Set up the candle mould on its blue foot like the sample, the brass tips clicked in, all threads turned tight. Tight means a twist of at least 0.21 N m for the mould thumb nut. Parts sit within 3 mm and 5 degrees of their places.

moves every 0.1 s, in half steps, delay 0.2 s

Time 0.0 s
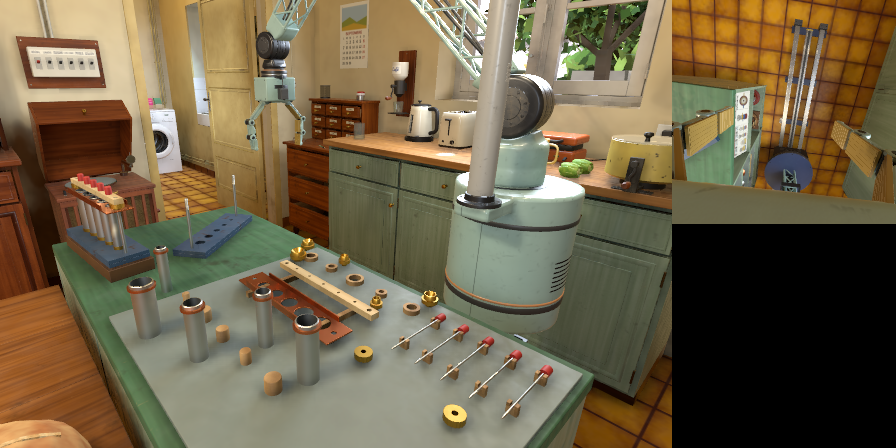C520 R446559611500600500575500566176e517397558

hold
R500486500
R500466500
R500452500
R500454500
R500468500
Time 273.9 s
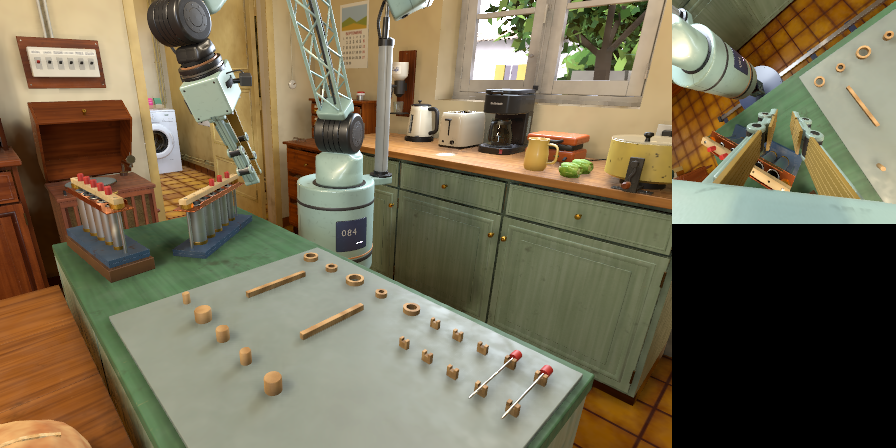C520 R453553477522591534505534406028e471402533

R577516439507486520500
R579516435503484523500
R581518434501482524500
R583520430501482524500
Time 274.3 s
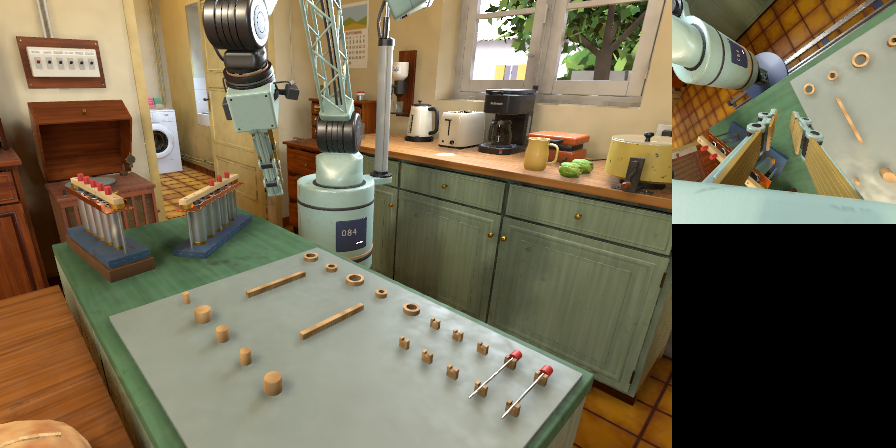C520 R469556463502591541509541409028e485407520

R586522427498482525500
R590522425496480526500
R592522423493478527500
R596528419489478528500
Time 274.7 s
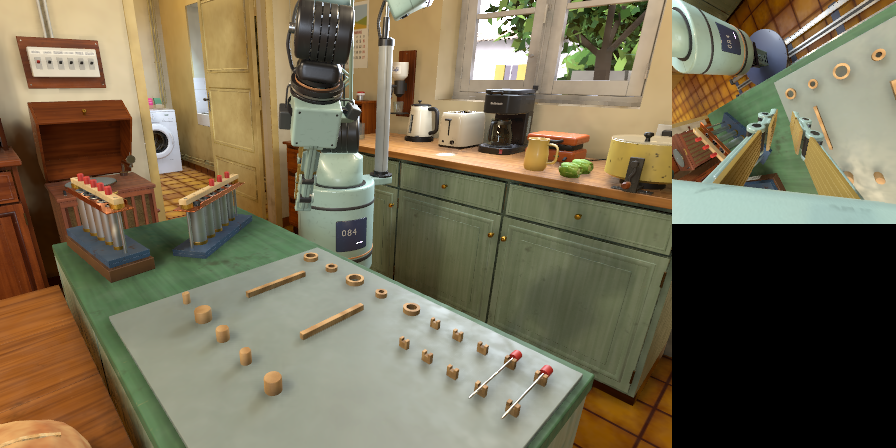C520 R487560448479589541514544411028e504414508

R600528416487476527500
R602528415482474527500
R602532415480474527500
R600532416477474525500
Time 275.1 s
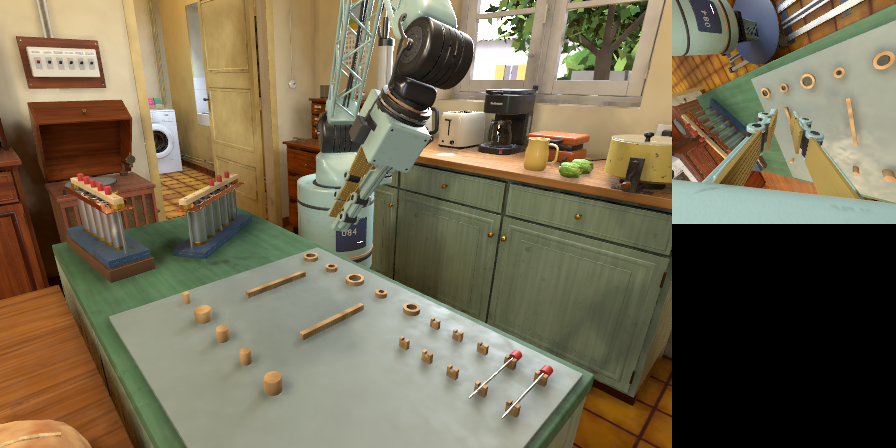C520 R508566430454584529520541411028e526424499

R599532413474472522500
R601532414473470519500
R601534414472468516500
R601536414469468513500
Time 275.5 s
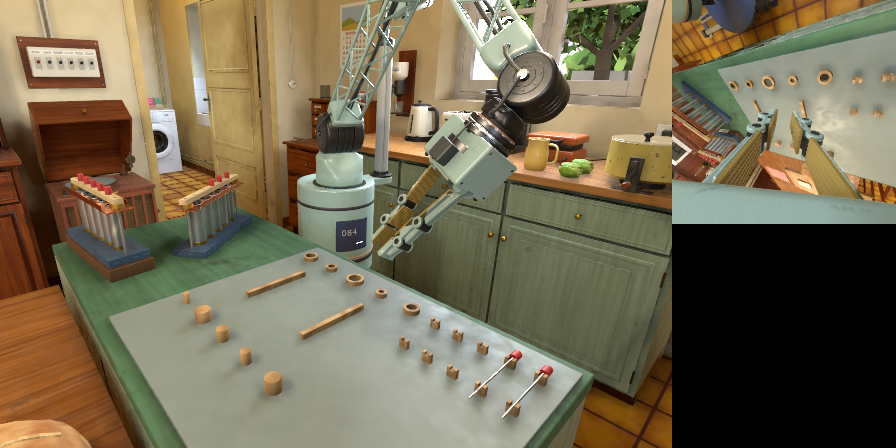C520 R530572412437577506530531410028e548435494

R601536414468468510500
R599536413466466508500
R599538413465466505500
R597536417466464503500
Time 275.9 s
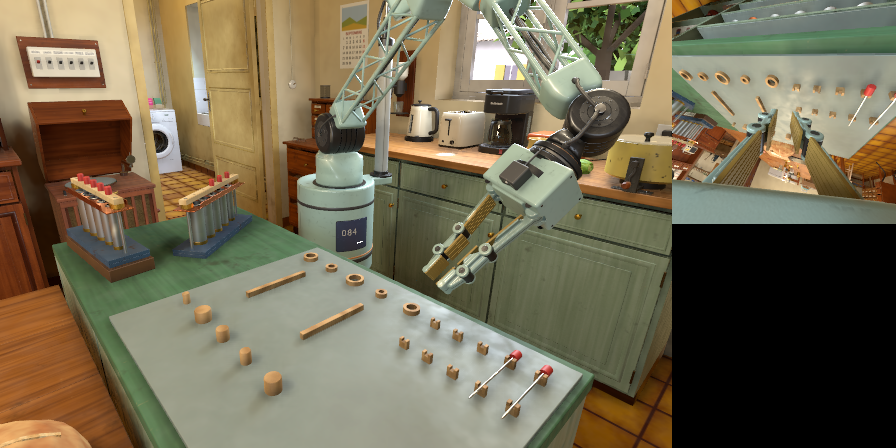C520 R552580394432569477547517413028e565446492

R591538421468466504500
R568538441475474503500
R542536461484482502500
R515520480492488499500
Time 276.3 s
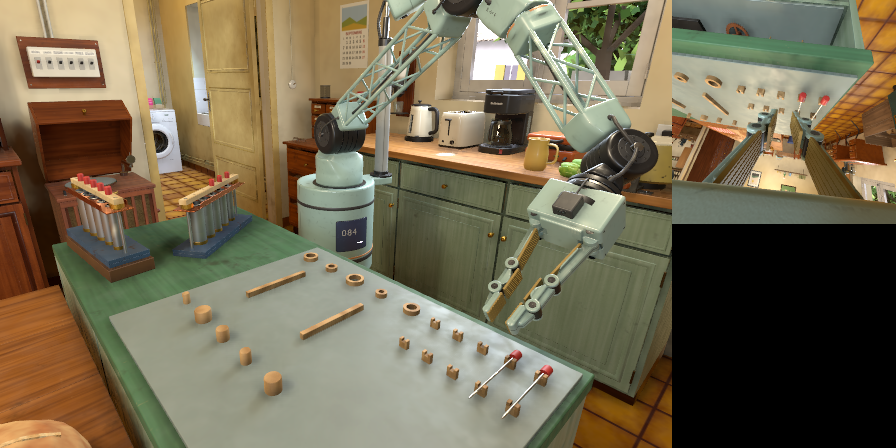C520 R571588378436559451563503422028e577456491

hold
hold
hold
hold
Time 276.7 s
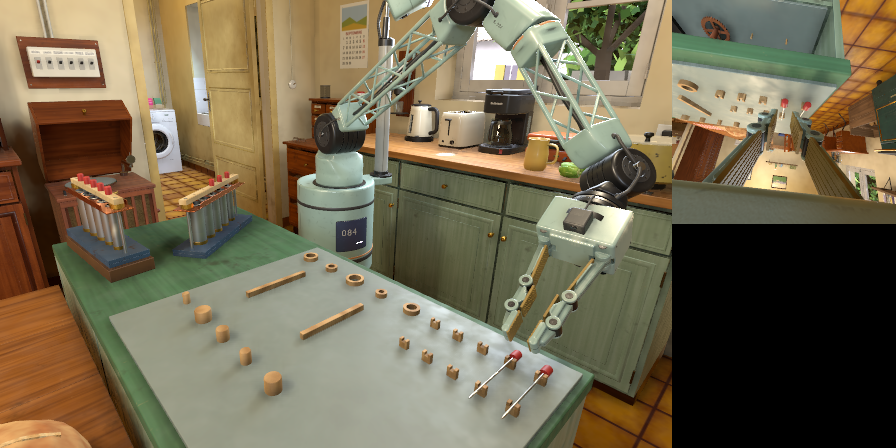C520 R573590376439557446566500425028e579458491

hold
hold
R496500498
hold
hold
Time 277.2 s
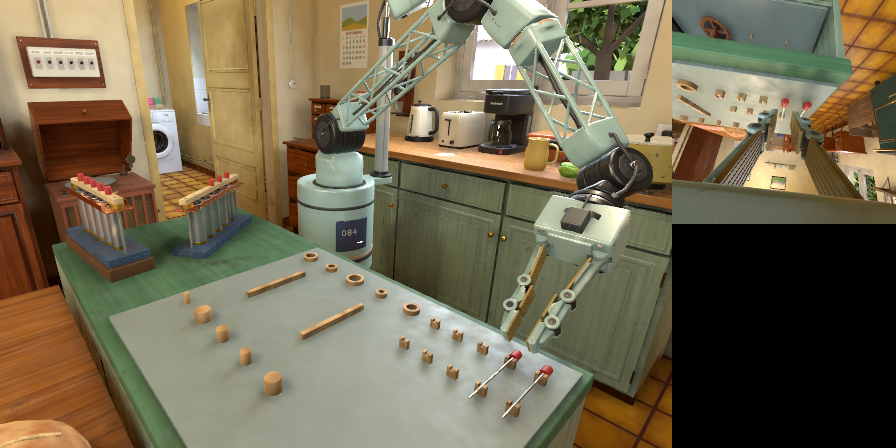C520 R573590376439558446567500425028e578457491

hold
R503516503
R505532504
R503538503499500502500
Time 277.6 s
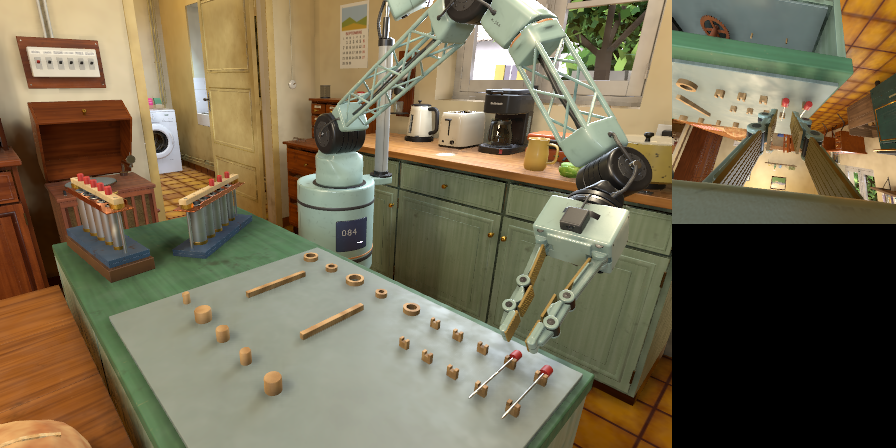C520 R572591376439558446567500425028e578458490

R501530503
hold
R500506500
hold
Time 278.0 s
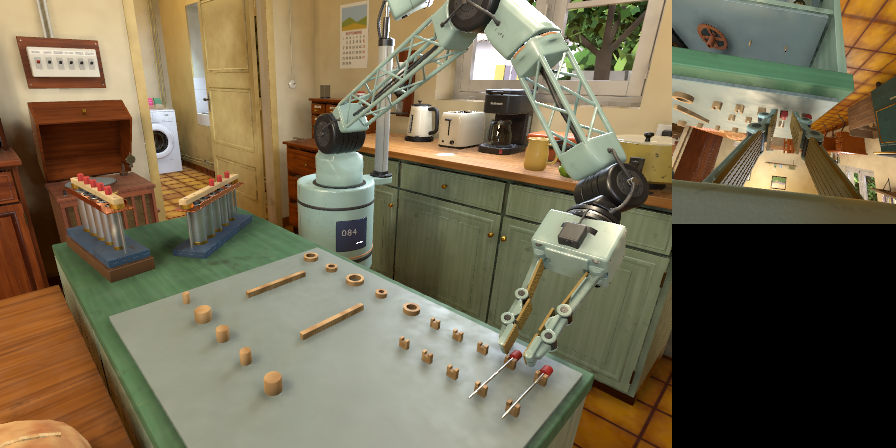C520 R573598377438557446566500425028e580462489

R500500500501500498479
R500500500
hold
hold
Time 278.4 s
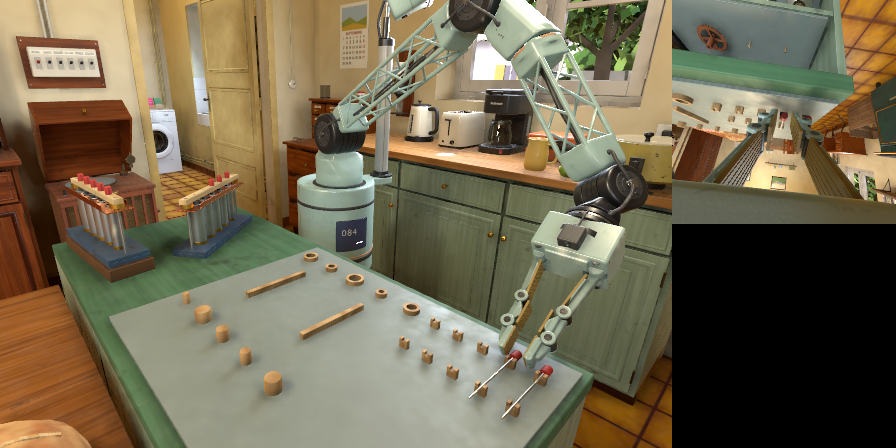C520 R573597377439557446566500425019e580462489

hold
hold
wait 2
R500476500
R494450504500502500500
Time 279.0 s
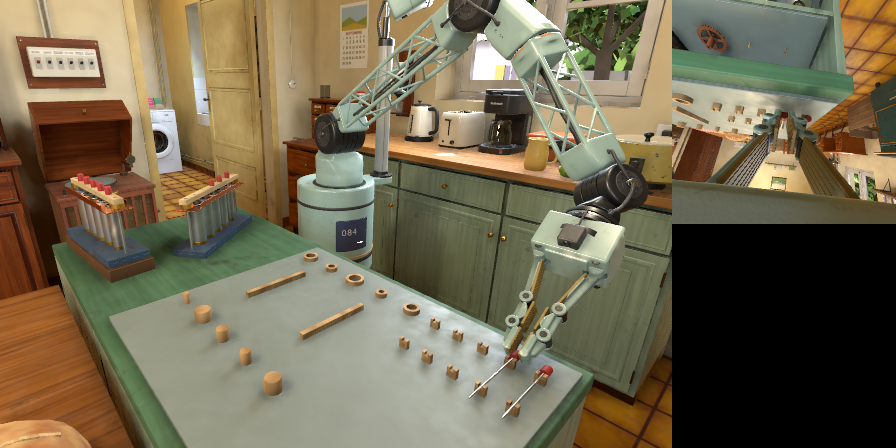C520 R573597377439557446567500425012e580462489

R469432524508512497500
R438434546517522496500
R413440564524528495500
R403446572528534494500
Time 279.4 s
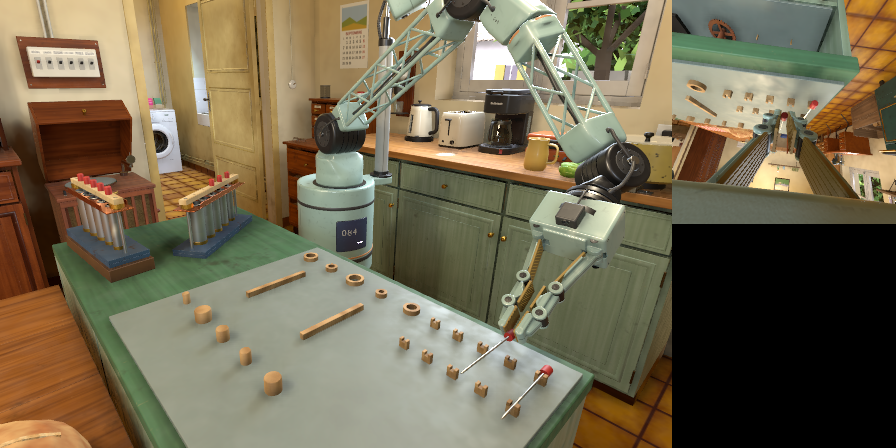C520 R567586381436561452562502421012e574452493

R397452576530536495500
R399454577531538493500
R398454579529536493500
R396454578528536490500
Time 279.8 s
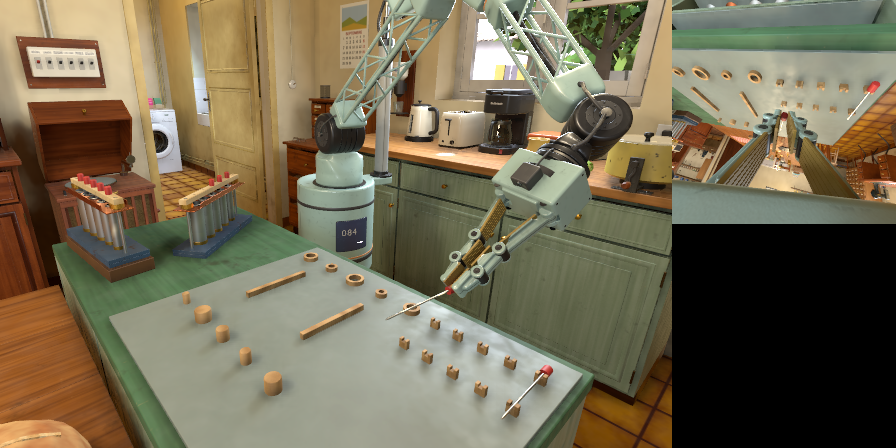C520 R546575397433571479544515411012e560440495

R396454578527534487500
R397456576527532483500
R396458578525532480500
R396458578524532479500
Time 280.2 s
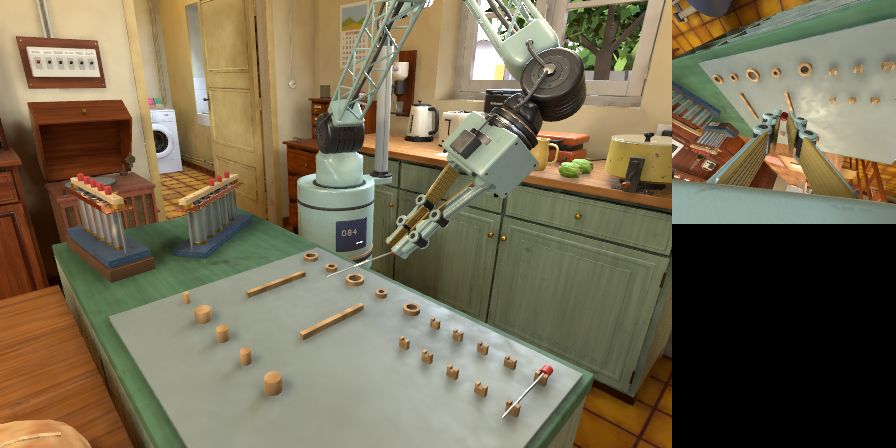C520 R525565413439579506526527407012e543430498

R398458579523530477500
R398460579520528473500
R396460578516526472500
R397460576514526471500
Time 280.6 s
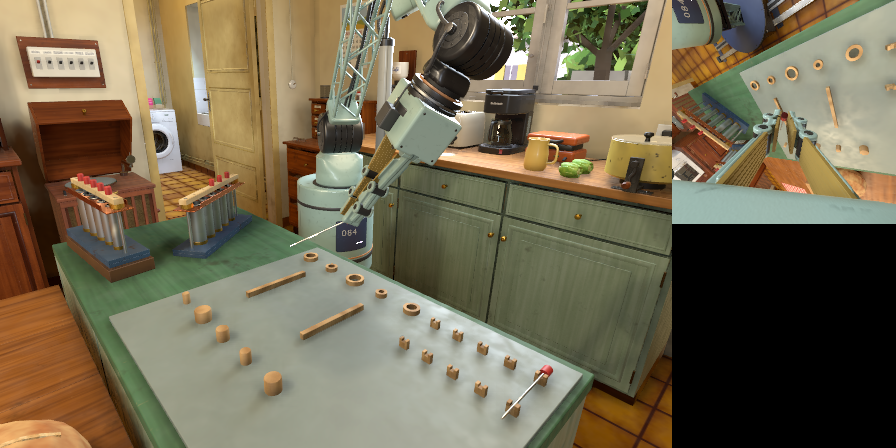C520 R503557430457586528513536408012e521420503

R400464575510524472500
R403466572508522471500
R407468572505520472500
R410470567503518473500
